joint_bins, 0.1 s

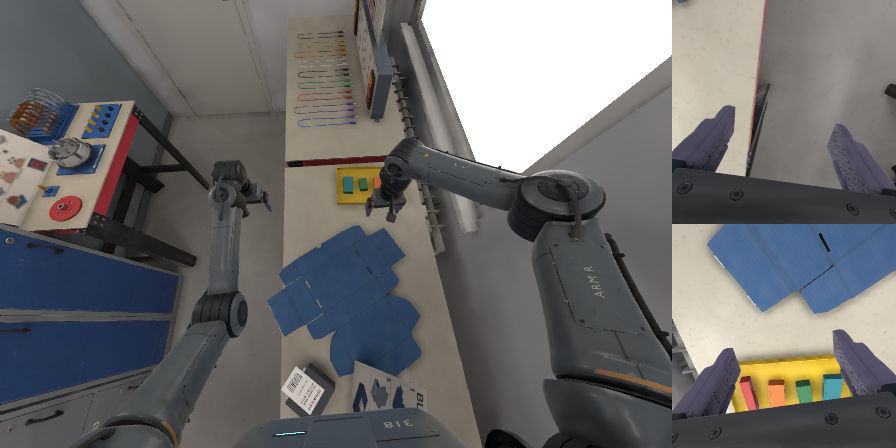R joints 82 24 -110 69 -66 1 134, 562 -196 200, 1 0 -100, -4 100 0, 94. L joints 31 1 2 68 -3 -99 1, 604 259 203, 0 0 -100, 0 100 0, 94. Torso joints 665. Base. Head -4 67. Camera 218 -4 924, 39 -3 -92, -7 -100 0

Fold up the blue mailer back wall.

124 131 127 142 132 117 130 233 128 128 128 128 128 128 128 255 128 128 128 128 128 128
